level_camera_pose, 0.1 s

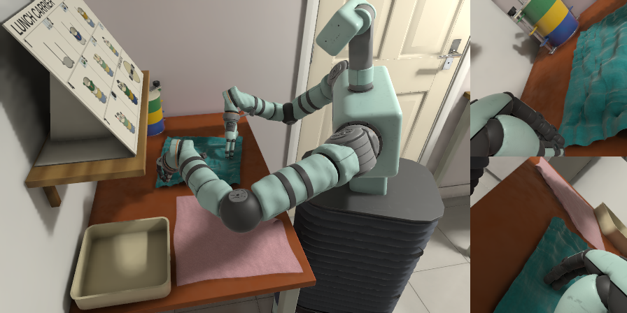R -6 740 1038, 0 100 -1, -17 -1 -99, 61, tips 12 1 105, 18 73 105, 3 76 105. L -214 696 822, -8 99 7, 71 11 -69, 0, tips 13 -37 105, 18 -44 106, 4 -42 105. Base. Camera 753, 1 59 80, 100 -1 0
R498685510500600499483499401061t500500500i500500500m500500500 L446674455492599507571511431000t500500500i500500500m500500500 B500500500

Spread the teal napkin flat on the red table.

R498686509500600498483498401053t500506500i500497500m500497500 Lt500496499i500503499m500501499
